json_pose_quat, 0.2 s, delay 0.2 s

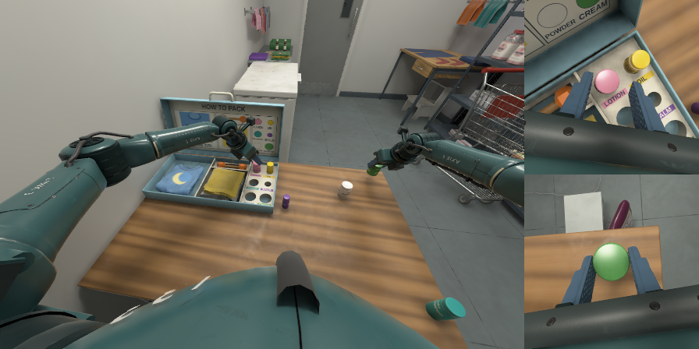R 693 -372 85, 52 5 -85, 13 -99 2, 41. L 641 114 104, 38 -37 -85, -71 -71 -1, 45. Base. Head 8 45. Camera 110 11 553, 70 10 -71, 14 -99 0
{"right": {"position": [0.693, -0.372, 0.085], "rotation": [0.009, -0.960, -0.065, -0.271], "gripper": 0.041}, "left": {"position": [0.641, 0.114, 0.104], "rotation": [0.102, 0.889, -0.368, 0.254], "gripper": 0.045}, "base": [0.000, 0.000, 0.000], "head": [0.140, 0.785]}

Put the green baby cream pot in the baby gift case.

{"right": {"position": [0.677, -0.350, 0.121], "rotation": [0.039, -0.950, -0.159, -0.265], "gripper": 0.037}, "left": {"position": [0.614, 0.098, 0.126], "rotation": [0.107, 0.881, -0.386, 0.252]}, "head": [0.142, 0.785]}
